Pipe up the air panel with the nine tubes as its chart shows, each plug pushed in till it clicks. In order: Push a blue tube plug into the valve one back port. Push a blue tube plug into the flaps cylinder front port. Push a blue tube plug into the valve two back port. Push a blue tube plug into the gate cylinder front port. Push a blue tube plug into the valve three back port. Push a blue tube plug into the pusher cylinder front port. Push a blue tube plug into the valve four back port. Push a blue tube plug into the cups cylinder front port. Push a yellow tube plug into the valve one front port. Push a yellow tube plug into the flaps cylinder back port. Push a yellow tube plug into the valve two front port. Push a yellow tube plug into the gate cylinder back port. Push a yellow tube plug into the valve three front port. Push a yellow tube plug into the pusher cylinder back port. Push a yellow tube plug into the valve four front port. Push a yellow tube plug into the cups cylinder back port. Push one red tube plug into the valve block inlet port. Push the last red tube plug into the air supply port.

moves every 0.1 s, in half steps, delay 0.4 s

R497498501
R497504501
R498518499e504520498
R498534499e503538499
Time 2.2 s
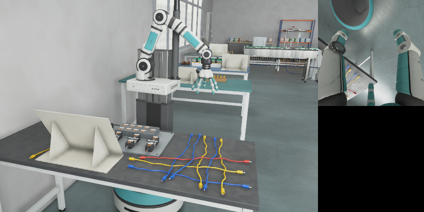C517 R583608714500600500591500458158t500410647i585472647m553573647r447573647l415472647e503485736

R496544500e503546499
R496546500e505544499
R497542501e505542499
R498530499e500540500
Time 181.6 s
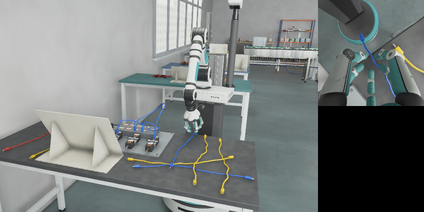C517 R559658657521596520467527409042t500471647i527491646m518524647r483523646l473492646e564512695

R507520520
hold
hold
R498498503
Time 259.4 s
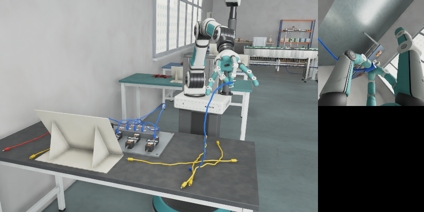C517 R566546494495564424459429443011t500487631i589471645m507511632r493512632l410471645e563504644

R501424526493500500500
R501424526493500500500
R501424526493500500500
R501426526493500500500
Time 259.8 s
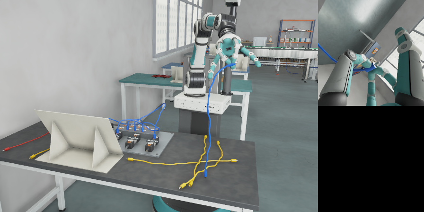C517 R567530498495559420459426447011t500487631i589471645m507511632r493512632l410471645e563502650

R501426526494500499500
R500432523494500499500
R501442519494500499500
R499466513
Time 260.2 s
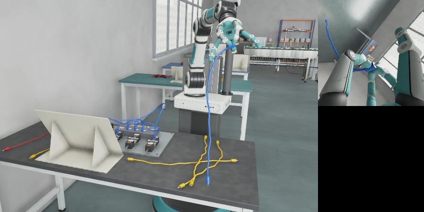C517 R568513503495555417459423451011t500487631i589471645m507511632r493512632l410471645e563500655

R499488506
hold
hold
hold
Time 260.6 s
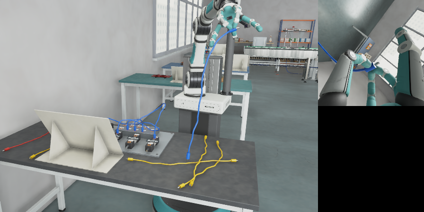C517 R568502506496552415459421454011t500487631i589471645m507511632r493512632l410471645e563499657

hold
hold
hold
hold
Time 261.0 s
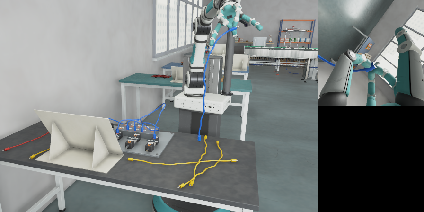C517 R568502506496552415458421454011t500487631i589471645m507511632r493512632l410471645e563499657

hold
hold
hold
hold
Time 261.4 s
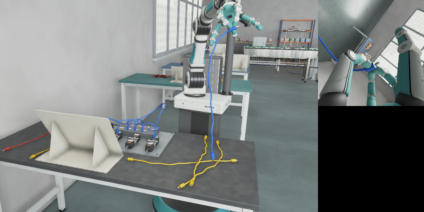C517 R568502506496552415458421454011t500487631i589471645m507511632r493512632l410471645e563499657

B498498500
B492494500
B483487500
B474480500
